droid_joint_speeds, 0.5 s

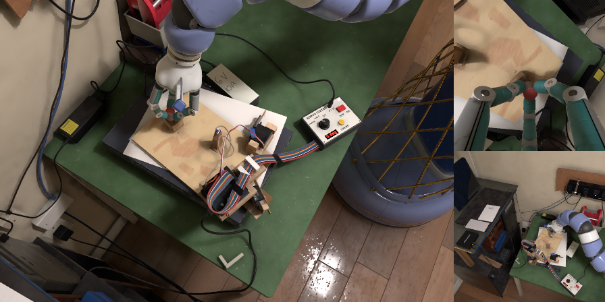R joints 13 14 -26 19 -37 -35 44, 874 1 869, 33 12 -94, 72 -68 16, 15, tips 0 -14 146, 14 8 146, -14 8 147. Torso joints 547. Camera 836 394 1491, -8 -40 -91, -97 24 -2

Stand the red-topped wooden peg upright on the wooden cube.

[0.00, 0.00, 0.00, 0.00, 0.01, 0.01, 0.01, 0.99, 0.000, 0.000, 0.000, 0.000, 0.000, 0.000, 0.000, 0.000, 0.000, 0.000]
